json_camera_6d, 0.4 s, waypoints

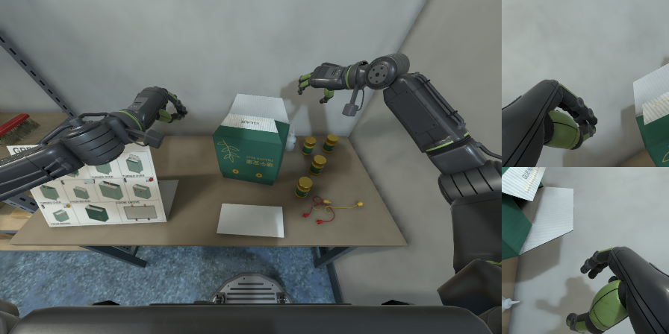R 211 -248 576, 2 3 100, -87 -50 3, 63, tips 15 7 124, 24 86 126, 6 86 125, -10 40 66, -21 39 60. L -198 -154 473, 27 -5 96, -11 99 9, 0, tips 15 -41 124, 24 -50 125, 7 -49 125, -10 -41 60, -21 -40 55. Base. Head 0 50. Camera 1392, 0 -64 -77
{"right": {"position": [0.211, -0.248, 0.576], "rotation": [-0.497, 0.868, -0.016, -0.868, -0.496, 0.035], "gripper": 0.063, "thumb": [0.015, 0.007, 0.124], "index": [0.024, 0.086, 0.126], "middle": [0.006, 0.086, 0.125], "ring": [-0.010, 0.040, 0.066], "little": [-0.021, 0.039, 0.060]}, "left": {"position": [-0.198, -0.154, 0.473], "rotation": [0.957, 0.133, -0.256, -0.114, 0.990, 0.086], "gripper": 0.000, "thumb": [0.015, -0.041, 0.124], "index": [0.024, -0.050, 0.125], "middle": [0.007, -0.049, 0.125], "ring": [-0.010, -0.041, 0.060], "little": [-0.021, -0.040, 0.055]}, "base": [0.000, 0.000, 0.000], "head": [-0.001, 0.871]}

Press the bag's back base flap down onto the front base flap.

{"right": {"position": [0.211, -0.197, 0.559], "rotation": [-0.770, 0.435, -0.467, -0.566, -0.803, 0.185], "gripper": 0.063, "thumb": [0.015, 0.008, 0.124], "index": [0.024, 0.086, 0.126], "middle": [0.006, 0.086, 0.125], "ring": [-0.010, 0.040, 0.065], "little": [-0.021, 0.039, 0.060]}, "left": {"position": [-0.199, -0.154, 0.474], "rotation": [0.957, 0.132, -0.257, -0.113, 0.990, 0.087], "gripper": 0.000, "thumb": [0.016, -0.045, 0.123], "index": [0.023, -0.047, 0.124], "middle": [0.006, -0.048, 0.124], "ring": [-0.010, -0.041, 0.060], "little": [-0.022, -0.041, 0.053]}, "base": [0.001, 0.001, -0.001], "head": [0.000, 0.871]}
